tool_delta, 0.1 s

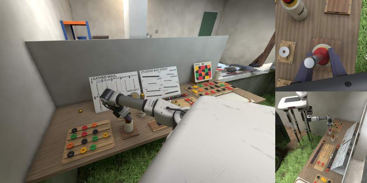R -60 484 510, 36 88 30, 64 -1 -76, 31. Base. Head -51 30. Camera 1391, 0 50 87, 100 0 0

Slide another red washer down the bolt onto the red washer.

R499499501500500500513 B500500500
